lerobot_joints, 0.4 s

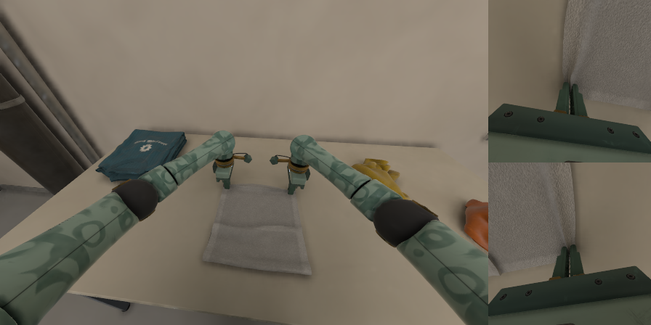R joints 74 10 -62 52 93 -112 -19, 612 -123 836, 0 1 -100, 100 1 0, 4. L joints 71 11 -57 55 91 -114 -18, 610 134 836, 0 -1 -100, -100 -1 0, 4. Torso joints 295. Base. Head 7 40. Camera 167 10 1340, 76 9 -64, 12 -99 0
{"right_j1.pos": 73.7, "right_j2.pos": 10.0, "right_j3.pos": -61.6, "right_j4.pos": 51.9, "right_j5.pos": 93.1, "right_j6.pos": -111.5, "right_j7.pos": -19.1, "right_grip.pos": 4, "left_j1.pos": 71.4, "left_j2.pos": 11.3, "left_j3.pos": -57.4, "left_j4.pos": 54.5, "left_j5.pos": 91.1, "left_j6.pos": -114.4, "left_j7.pos": -17.8, "left_grip.pos": 4, "t1.pos": 294.9, "forward.pos": 0.0, "left.pos": 0.0, "turn_left.pos": 0.0, "pan.pos": 7.0, "tilt.pos": 40.0}

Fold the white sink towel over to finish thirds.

{"right_j1.pos": 73.9, "right_j2.pos": 13.2, "right_j3.pos": -61.9, "right_j4.pos": 59.9, "right_j5.pos": 97.2, "right_j6.pos": -116.8, "right_j7.pos": -12.4, "right_grip.pos": 1, "left_j1.pos": 71.7, "left_j2.pos": 13.8, "left_j3.pos": -57.4, "left_j4.pos": 61.6, "left_j5.pos": 95.7, "left_j6.pos": -119.9, "left_j7.pos": -11.2, "left_grip.pos": 1, "t1.pos": 294.9, "forward.pos": 0.2, "left.pos": 0.0, "turn_left.pos": 0.0, "pan.pos": 7.1, "tilt.pos": 40.0}
